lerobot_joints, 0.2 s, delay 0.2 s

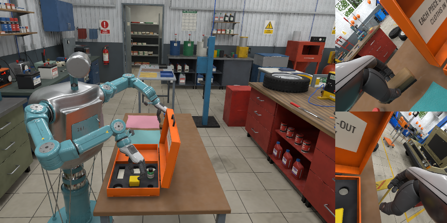R joints 83 32 -68 99 42 -94 71, 597 -159 956, 0 0 -100, 97 -24 0, 41, tips 15 19 124, 21 74 126, 4 74 125. L joints 70 101 -65 130 61 -60 56, 417 440 956, 0 0 -100, -96 -27 0, 26, tips 15 -25 124, 21 -67 125, 4 -67 125. Torso joints 258. Base. Camera 1108 -906 1580, -41 84 -34, 89 45 3
{"right_j1.pos": 82.9, "right_j2.pos": 32.1, "right_j3.pos": -68.3, "right_j4.pos": 99.1, "right_j5.pos": 41.5, "right_j6.pos": -93.6, "right_j7.pos": 71.0, "right_grip.pos": 43, "right_thumb_x.pos": 15.5, "right_thumb_y.pos": 18.5, "right_thumb_z.pos": 124.4, "right_index_x.pos": 20.8, "right_index_y.pos": 74.5, "right_index_z.pos": 125.6, "right_middle_x.pos": 3.7, "right_middle_y.pos": 74.4, "right_middle_z.pos": 125.0, "left_j1.pos": 70.1, "left_j2.pos": 101.0, "left_j3.pos": -64.8, "left_j4.pos": 130.5, "left_j5.pos": 61.2, "left_j6.pos": -59.7, "left_j7.pos": 56.4, "left_grip.pos": 27, "left_thumb_x.pos": 14.8, "left_thumb_y.pos": -25.4, "left_thumb_z.pos": 124.2, "left_index_x.pos": 21.1, "left_index_y.pos": -66.5, "left_index_z.pos": 125.2, "left_middle_x.pos": 4.3, "left_middle_y.pos": -66.6, "left_middle_z.pos": 125.1, "t1.pos": 258.2, "forward.pos": 0.0, "left.pos": 0.0, "turn_left.pos": 0.0}

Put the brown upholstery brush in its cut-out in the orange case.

{"right_j1.pos": 82.9, "right_j2.pos": 32.0, "right_j3.pos": -68.3, "right_j4.pos": 99.0, "right_j5.pos": 41.5, "right_j6.pos": -93.6, "right_j7.pos": 71.0, "right_grip.pos": 43, "right_thumb_x.pos": 15.5, "right_thumb_y.pos": 18.6, "right_thumb_z.pos": 124.4, "right_index_x.pos": 20.7, "right_index_y.pos": 74.4, "right_index_z.pos": 125.6, "right_middle_x.pos": 3.7, "right_middle_y.pos": 74.4, "right_middle_z.pos": 124.9, "left_j1.pos": 70.1, "left_j2.pos": 101.0, "left_j3.pos": -64.8, "left_j4.pos": 130.4, "left_j5.pos": 61.2, "left_j6.pos": -59.6, "left_j7.pos": 56.3, "left_grip.pos": 12, "left_thumb_x.pos": 15.4, "left_thumb_y.pos": -48.4, "left_thumb_z.pos": 117.2, "left_index_x.pos": 20.0, "left_index_y.pos": -53.6, "left_index_z.pos": 121.4, "left_middle_x.pos": 4.6, "left_middle_y.pos": -55.7, "left_middle_z.pos": 120.5, "t1.pos": 258.3, "forward.pos": -11.2, "left.pos": -60.7, "turn_left.pos": 9.6}
